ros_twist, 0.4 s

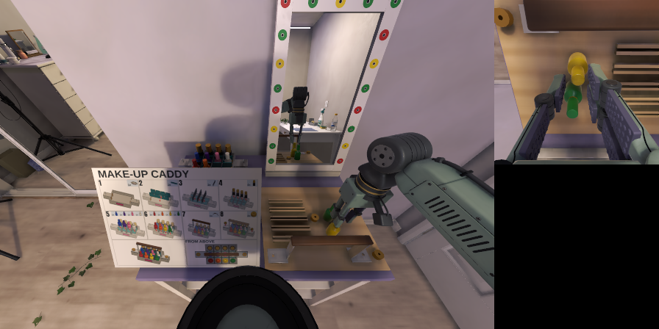R 476 -277 111, 0 0 -100, -1 100 0, 26. Base. Camera 238 0 554, 72 0 -70, 1 -100 0

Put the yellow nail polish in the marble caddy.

twist: {linear: {x: 0.003, y: 0.000, z: -0.048}, angular: {x: 0.00, y: 0.00, z: 0.00}}
gripper: {position: 0.026}
cmd_vel: {linear: {x: 0.000, y: 0.000}, angular: {z: 0.000}}
